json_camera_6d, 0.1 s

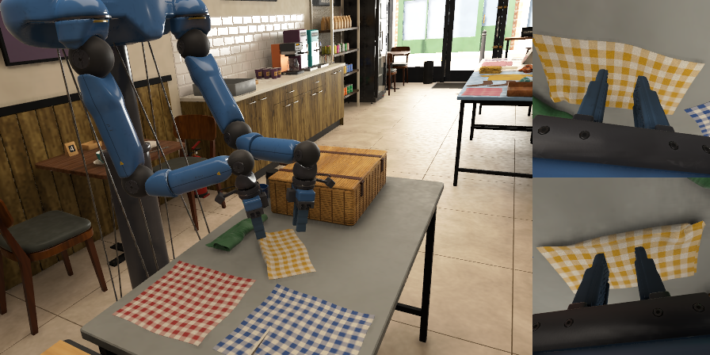R -20 161 1224, 23 91 36, -17 -33 93, 34. L 100 143 1241, -7 95 32, 17 32 -93, 33. Base. Camera 1451, -7 -94 -34
{"right": {"position": [-0.020, 0.161, 1.224], "rotation": [-0.960, 0.270, -0.076, -0.166, -0.327, 0.930], "gripper": 0.034}, "left": {"position": [0.100, 0.143, 1.241], "rotation": [0.982, 0.015, 0.188, 0.173, 0.324, -0.930], "gripper": 0.033}, "base": [0.000, 0.000, 0.000]}

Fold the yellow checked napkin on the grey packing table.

{"right": {"position": [-0.015, 0.167, 1.227], "rotation": [-0.959, 0.271, -0.078, -0.168, -0.327, 0.930], "gripper": 0.034}, "left": {"position": [0.101, 0.150, 1.244], "rotation": [0.982, 0.018, 0.190, 0.174, 0.324, -0.930], "gripper": 0.033}, "base": [0.000, 0.000, 0.000]}
